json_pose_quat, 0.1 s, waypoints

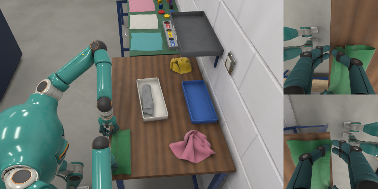R 371 -108 20, -2 0 -100, -100 -1 2, 4, tips 0 -11 145, 12 11 146, -12 10 146. L 374 102 21, -2 0 -100, 100 0 -2, 3, tips 0 11 145, 12 -10 146, -12 -10 146. Base. Camera 516 -571 1045, 3 68 -74, 100 -6 -1
{"right": {"position": [0.371, -0.108, 0.020], "rotation": [0.007, 0.710, -0.704, -0.005], "gripper": 0.004, "thumb": [0.000, -0.011, 0.145], "index": [0.012, 0.011, 0.146], "middle": [-0.012, 0.010, 0.146]}, "left": {"position": [0.374, 0.102, 0.021], "rotation": [0.008, -0.708, -0.706, 0.005], "gripper": 0.003, "thumb": [0.000, 0.011, 0.145], "index": [0.012, -0.010, 0.146], "middle": [-0.012, -0.010, 0.146]}, "base": [0.000, 0.000, 0.000]}

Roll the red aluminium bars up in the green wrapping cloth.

{"right": {"position": [0.369, -0.108, 0.019], "rotation": [0.003, 0.705, -0.709, -0.002], "gripper": 0.016, "thumb": [0.000, -0.016, 0.146], "index": [0.012, 0.016, 0.147], "middle": [-0.012, 0.016, 0.147]}, "left": {"position": [0.371, 0.101, 0.021], "gripper": 0.015, "thumb": [0.000, 0.016, 0.145], "index": [0.012, -0.016, 0.146], "middle": [-0.012, -0.016, 0.146]}}
